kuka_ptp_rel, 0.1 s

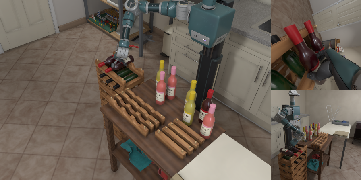R joints 84 64 -125 97 64 -95 117, 353 -448 59, -52 -5 -85, 9 -100 0, 52, tips 22 13 127, 26 80 127, 3 79 125, -16 70 120, -30 90 109. Torso joints 730. Base. Camera 1256 784 1146, -48 -57 -67, -76 65 -1

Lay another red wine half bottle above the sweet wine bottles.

GRIP(36.6)
SET_thumb({thumb_x 0.1, thumb_y -19.8, thumb_z 2.7})
SET_index({index_x 0.9, index_y 11.3, index_z 0.7})
SET_middle({middle_x -0.4, middle_y 11.2, middle_z 1.1})
SET_ring({ring_x -1.3, ring_y 12.2, ring_z 1.7})
SET_little({little_x 0.1, little_y -1.1, little_z 0.5})
